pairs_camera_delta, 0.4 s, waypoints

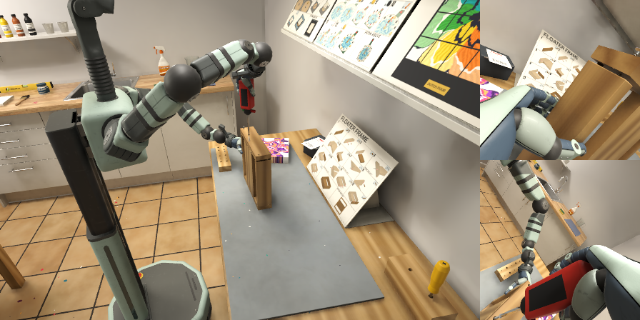R 12 -236 1072, -1 77 64, -38 -60 71, 25, tips -17 18 97, 19 50 103, 7 61 105, -11 61 102. L 39 -42 1329, 23 57 -79, -97 17 -16, 52, tips 12 -6 105, 17 -70 105, 4 -71 105, -11 -71 102. Base. Camera 816, -7 -85 -53

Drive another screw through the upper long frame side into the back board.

R: position x=+0 y=+8 z=+5 rotation rx=+0.0 ry=+0.1 rz=-0.1 grip=-15 thumb thumb_x=+25 thumb_y=+45 thumb_z=-17 index index_x=-3 index_y=-22 index_z=-13 middle middle_x=-2 middle_y=-15 middle_z=-5 ring ring_x=+2 ring_y=-8 ring_z=-2 | L: position x=+0 y=+0 z=+0 rotation rx=+0.0 ry=+0.0 rz=+0.1 grip=-15 thumb thumb_x=+2 thumb_y=-40 thumb_z=-11 index index_x=+0 index_y=+25 index_z=-5 middle middle_x=+0 middle_y=+13 middle_z=-3 ring ring_x=+1 ring_y=+6 ring_z=-1 | base forward=+0 left=+0 turn_left=+0.0
